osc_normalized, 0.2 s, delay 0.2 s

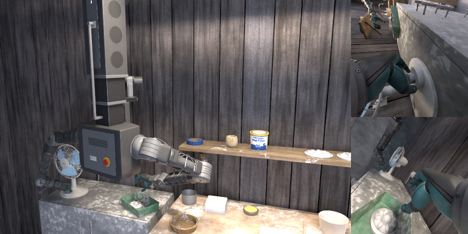R 335 112 158, 4 61 -79, 7 79 61, 56, tips 15 11 124, 21 82 125, 4 82 125, -13 82 122. L 156 681 50, 73 29 -62, -36 93 1, 28, tips 15 -17 124, 15 -77 126, 6 -44 74, -10 -40 66. Base. Camera -1011 -1137 952, 81 57 -17, 57 -82 -1

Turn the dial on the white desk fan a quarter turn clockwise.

[0.000, 0.000, 0.000, 0.000, 0.000, 0.000, -0.17, 0.000, 0.000, 0.000, 0.000, 0.000, 0.000, 0.000, 0.000, 0.000, 0.000, 0.000, 0.000, 0.002, 0.001, 0.000, 0.000, 0.000, 0.000, 0.42, 0.000, 0.000, 0.000, 0.000, 0.000, 0.000, 0.000, 0.000, 0.000, 0.000, 0.000, 0.000, 0.000, 0.000, 0.000]
